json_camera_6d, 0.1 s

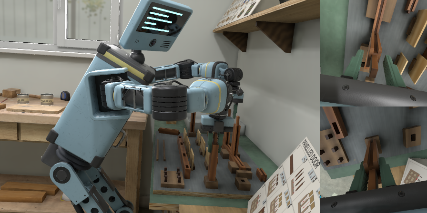R 198 156 1085, -6 98 18, 100 6 1, 22. L 349 47 1496, -6 98 18, -100 -6 -1, 40. Base. Camera 504, 6 -98 -18
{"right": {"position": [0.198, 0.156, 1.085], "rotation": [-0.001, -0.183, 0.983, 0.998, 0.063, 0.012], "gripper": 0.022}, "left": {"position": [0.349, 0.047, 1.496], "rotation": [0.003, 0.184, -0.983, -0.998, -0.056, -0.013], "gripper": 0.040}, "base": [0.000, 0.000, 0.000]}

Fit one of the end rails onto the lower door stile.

{"right": {"position": [0.198, 0.157, 1.085], "rotation": [0.001, -0.183, 0.983, 0.998, 0.064, 0.011], "gripper": 0.000}, "left": {"position": [0.351, 0.020, 1.491], "rotation": [0.003, 0.186, -0.983, -0.998, -0.059, -0.014], "gripper": 0.043}, "base": [0.000, 0.000, 0.000]}
